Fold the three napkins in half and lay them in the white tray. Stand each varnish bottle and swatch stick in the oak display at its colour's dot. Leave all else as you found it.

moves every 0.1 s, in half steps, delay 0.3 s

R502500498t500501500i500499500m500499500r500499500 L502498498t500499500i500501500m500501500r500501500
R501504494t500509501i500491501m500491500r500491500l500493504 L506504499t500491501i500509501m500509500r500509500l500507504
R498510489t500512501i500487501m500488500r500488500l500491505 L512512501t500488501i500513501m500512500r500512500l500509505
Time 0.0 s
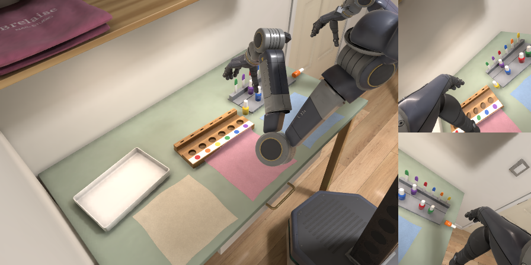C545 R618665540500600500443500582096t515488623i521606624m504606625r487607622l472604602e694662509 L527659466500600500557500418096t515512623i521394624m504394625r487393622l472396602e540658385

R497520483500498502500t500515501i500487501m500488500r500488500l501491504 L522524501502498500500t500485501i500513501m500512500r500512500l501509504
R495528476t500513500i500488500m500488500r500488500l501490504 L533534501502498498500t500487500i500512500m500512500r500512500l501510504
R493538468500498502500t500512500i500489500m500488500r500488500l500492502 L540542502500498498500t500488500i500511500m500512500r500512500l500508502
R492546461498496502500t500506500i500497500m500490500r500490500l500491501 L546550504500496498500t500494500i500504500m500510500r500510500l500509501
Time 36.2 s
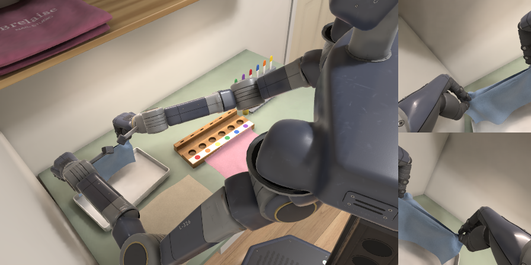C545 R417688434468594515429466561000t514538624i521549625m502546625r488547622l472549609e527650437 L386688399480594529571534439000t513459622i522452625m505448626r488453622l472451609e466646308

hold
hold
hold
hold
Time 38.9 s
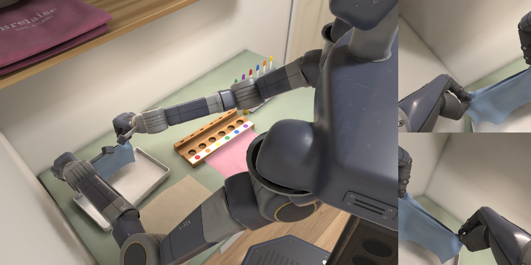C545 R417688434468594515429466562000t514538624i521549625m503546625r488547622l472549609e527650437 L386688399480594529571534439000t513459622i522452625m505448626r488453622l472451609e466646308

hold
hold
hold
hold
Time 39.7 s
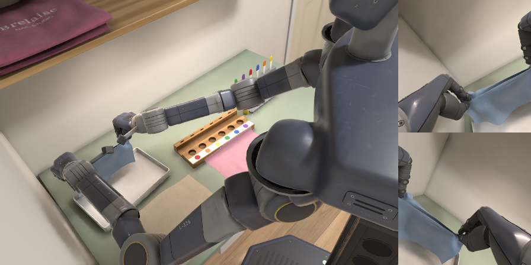C545 R417688434468594515429466562000t514538624i521549625m503546625r488547622l472549609e527650437 L386688399480594529571534439000t513459622i522452625m505448626r488453622l472451609e466646308

hold
hold
hold
hold
hold
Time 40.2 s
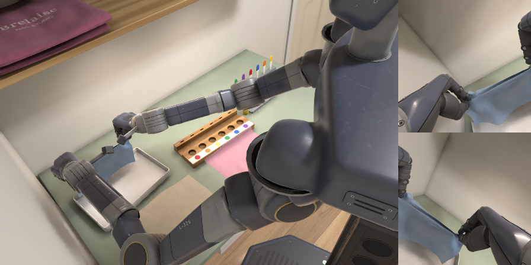C545 R417688434468594515429466561000t514538624i521549625m503546625r488547622l472549609e527650437 L386688399480594529571534439000t513459622i522452625m505448626r488453622l472451609e466646308

hold
R505504503 L501502496
R505508503 L503506497
R508512502 L505510497
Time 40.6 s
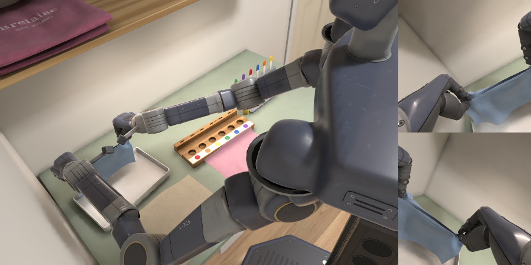C545 R417688434468594515429466561000t514538624i521549625m503546625r488546622l472549609e527650437 L386688399480594529571534439000t513459622i522452625m505448626r488453622l472451609e466646308

R508516500 L505512495
R511518498 L508516491
R513518495 L512516490
R518516492 L515514487
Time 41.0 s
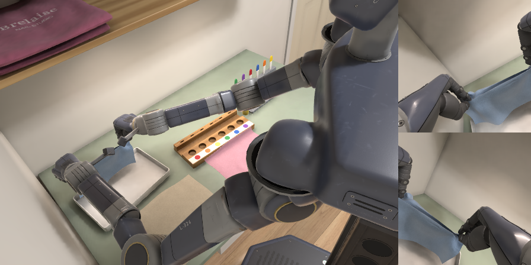C545 R417689434468594515429466562000t514538624i521549625m503546625r488546622l472549609e527650437 L386690399480594529571534439000t513459622i522452625m505448626r488453622l472451609e466646309

R521512488e507506504 L516510483
R521510488 L518510483
R521510488 L520508484
R521512488 L520510484
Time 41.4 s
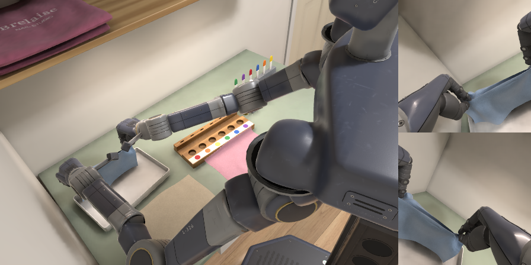C545 R419693432468594515429466561000t514538624i521549625m503546625r488547622l472549609e529652436 L388693397480594529571534439000t513459622i522452625m505448626r488453622l472451609e468649307

R521512490 L518510483
R521512490 L517510485
R521514490 L517512485
R521514490 L517512485
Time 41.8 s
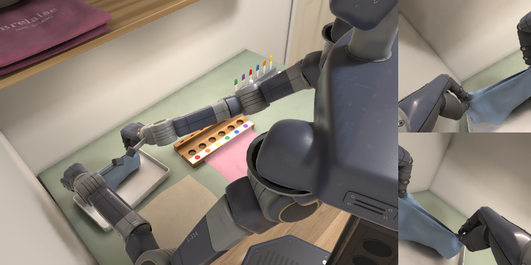C545 R423695429468594515429466561000t514538624i521549625m503546625r488546622l472549609e531655437 L392696393480594529571534439000t513459622i522452625m505448626r488453622l472451609e471652303

R521514490 L515512485e509504486
R521514490 L515512487
R519514490 L515512485
R519516490 L517514485
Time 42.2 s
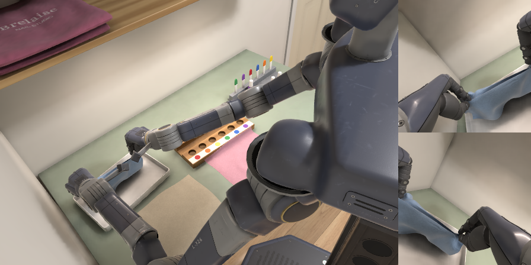C545 R426698426468594515429466562000t514538624i521549625m503546625r488546622l472549609e533657436 L395698391480594529571534439000t513459622i522452625m505448626r488453622l472451609e475655301

R519516490 L515514485
R519516490 L515514487
R518518492 L515516487
R518518492 L515516487
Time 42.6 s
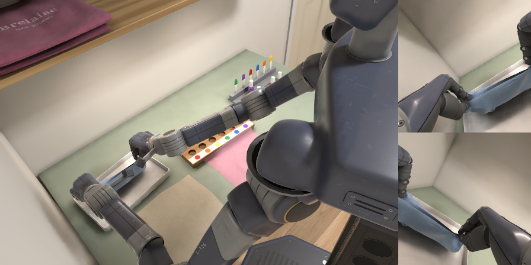C545 R429701423468594515429466561000t514538624i521549625m503546625r488546622l472549609e536659435 L399702388480594529571534439000t513459622i522452625m505448626r488453622l472451609e478657298

R516518491 L513516488
R516518491 L513516488
R516520491 L513516486
R516520491 L513518486
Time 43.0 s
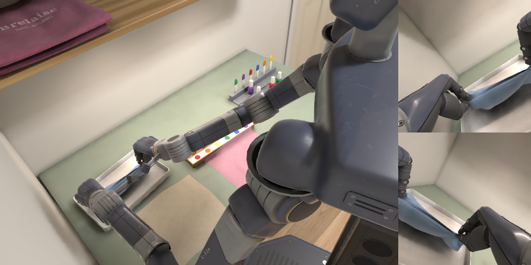C545 R432705421468594515429466562000t514538624i521549625m503546625r488547622l472549609e538662434 L402705385480594529571534439000t513459622i522452625m505448626r488453622l472451609e482660296

R516520493 L513518488
R516520493 L513518488
R516520493e502502498 L512518490
R516520493 L512518490
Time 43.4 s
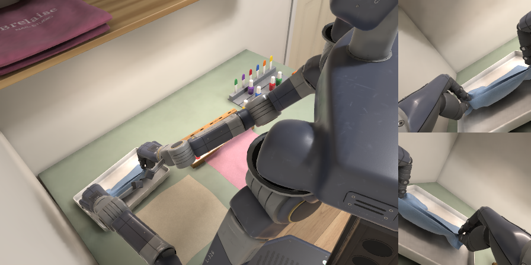C545 R435709418468594515429466562000t514538624i521549625m503546625r488547622l472549609e539663433 L404709383480594529571534439000t513459622i522452625m505448626r488453622l472451609e485662295

R513520495 L510518490
R511520494 L508518491
R511516496 L508514491
R511512498 L508510493
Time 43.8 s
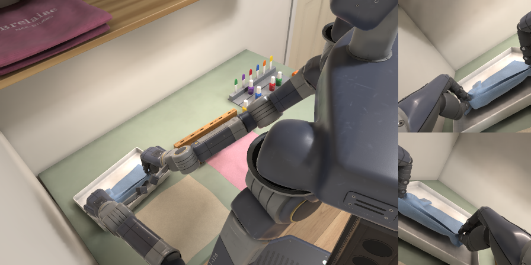C545 R437714416468594515429466562000t514538624i521549625m503546625r488546622l472549609e541664432 L407714381480594529571534439000t513459622i522452625m505448626r488453622l472451609e488663294

R508508500 L505506495
hold
hold
hold
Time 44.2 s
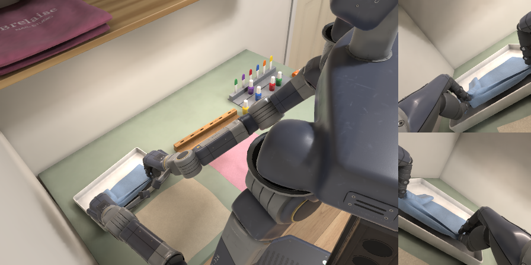C545 R439717415468594515429466562000t514538624i521549625m503546625r488546622l472549609e541665431 L408717380480594529571534439000t513459622i522452625m505448626r488453622l472451609e489664293

Rt505530485i498482491m502494496r500502500l500502500 Lt505475488i497517492m499510495r500498500l500498500
Rt502515494i499498499m501503499r500507500l499508501 Lt504489496i498501499m499501497r500493500l499494500
Rt501498499i500509500m500513501r499516500l499515501 Lt503506501i499490500m499491499r500486500l499483501
Rt501490501i500514500m501517502r500513500l500515500 Lt503512502i500486500m500489499r500485500l500487500
Rt500487501i500514499m501514500r501508499l501508499 Lt502514502i500483500m500489500
Rt500492501i500508500m501507500r500505500l501505499 Lt500508501i500491500m500494500r500495500l501495499
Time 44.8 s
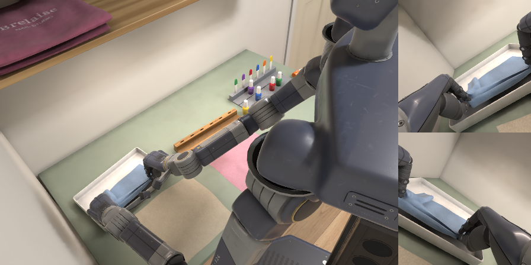C545 R439717415468594515429466561000t514538624i521551626m503548625r488549622l472551610e541665431 L408717380480594529571534439000t512459622i521450625m504447626r488450622l472449609e490664293

Ri500502500m501502500r500504500 Li500498500m500498501
Ri500499500 Li500502500
Rm500499500 Lt500500501m500501500
hold
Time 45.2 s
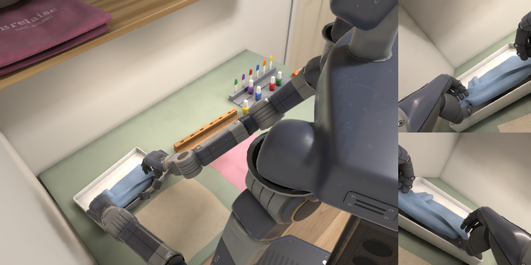C545 R439717416468594516429466562022t515529624i521566625m504565625r488563621l472565609e542665431 L408717379480594529571534439022t515471624i521433626m504435625r488436622l472435609e490664293

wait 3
Rt499499501
hold
hold
Rt500499500
hold
hold
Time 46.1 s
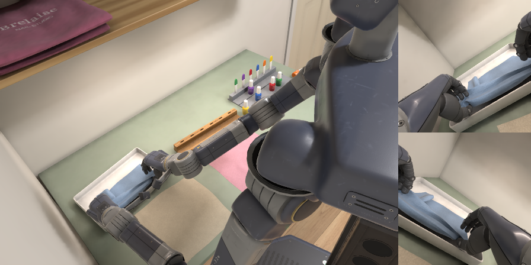C545 R439717415468594516429466562021t515529625i521565625m504565625r488565622l472567609e542665431 L408717379480594529571534439021t515471625i521435625m504435625r488435622l472432609e490664293

hold
R504500501
L504498501
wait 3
R504494501t500499499 L504494501
R504490501 L504488501
R504486501498500498500 L502484500498500498500
R504482501 L502482500
R502476500497500497500t500501501 L504476501497500497500
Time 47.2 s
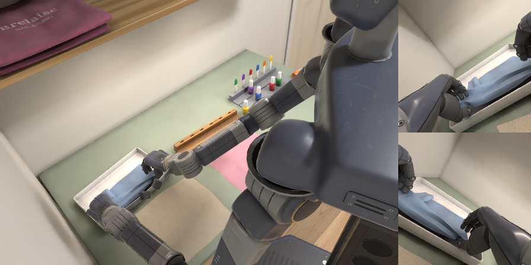C545 R439716415469594516429466561021t515529624i521565625m504565625r488565622l472567609e542666432 L408716380480594529571534439021t515471625i521435625m504435625r488435622l472432609e490664293

R504472499495500495500 L504472499495500495500
R505470497495500495500 L504470499495502495500
R505472497495500495500 L507472497495502495500
R504472499495500495500 L507472497495500495500
